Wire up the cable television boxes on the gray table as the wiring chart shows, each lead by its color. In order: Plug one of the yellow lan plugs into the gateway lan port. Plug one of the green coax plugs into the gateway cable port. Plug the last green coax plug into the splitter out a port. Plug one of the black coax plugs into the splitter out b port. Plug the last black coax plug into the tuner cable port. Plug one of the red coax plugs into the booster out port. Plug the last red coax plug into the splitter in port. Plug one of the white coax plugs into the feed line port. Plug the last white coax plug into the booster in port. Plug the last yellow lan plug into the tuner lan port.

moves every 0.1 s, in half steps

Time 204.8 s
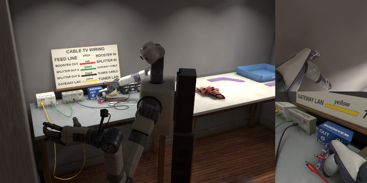C521 R422712747466589470431499573001t518534605i519557607m506544569r490540561l479540555e529641722 L427615470437498578577509563096t515512623i521394624m504394625r487393622l472396602e481696478

Rt501507497i502492496m500500497r500500497l500500498
Rm500500497l500500498
R504498502
R506484494m500500497r499501497l500501498
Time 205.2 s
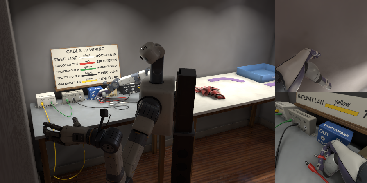C521 R422712747467589469431500573001t518535606i520557608m506544565r491540559l479539553e530641722 L427615470437499578577509563096t515512623i521394624m504394625r487393622l472396602e481696478

R504470486492508498500
R504458479487522498500
R500462479485536497500t501505498i500494497m500501499r500501499l500501499
R496474486483548498500
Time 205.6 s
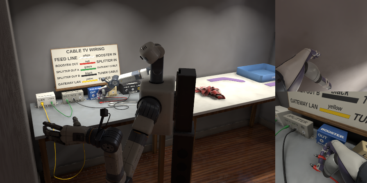C521 R422704743462587469446507584001t518535606i519557608m506544563r490542557l478541551e533639722 L427615470437499578577509563096t515512623i521394624m504394625r487393622l472396602e481696478

R493484492483552498500t501506497i500493496r500502499
R491488496483554498500t501507497i501492496l500501500
R489490497481554499500
R488494495481554499500
